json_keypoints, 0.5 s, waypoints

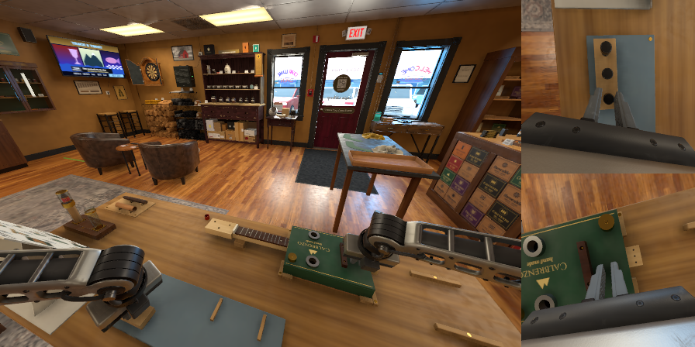R 519 -200 62, 41 -6 -91, -13 -99 0, 12. L 300 348 52, 14 33 -93, 92 -39 0, 22. Base. Camera 129 17 515, 88 16 -44, 18 -98 0
{"right": {"points": [470.3, -193.2, 171.1, 521.6, -184.5, 61.8, 517.4, -215.9, 61.9]}, "left": {"points": [284.0, 309.1, 164.5, 319.9, 340.2, 52.2, 280.8, 356.5, 52.3]}, "base": [0.0, 0.0, 0.000]}

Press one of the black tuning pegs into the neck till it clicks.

{"right": {"points": [470.8, -193.3, 167.4, 521.6, -184.5, 57.8, 517.4, -215.9, 58.0]}, "left": {"points": [285.2, 308.7, 164.6, 310.7, 344.1, 52.3, 292.0, 351.9, 52.4]}, "base": [-0.1, 0.0, 0.000]}
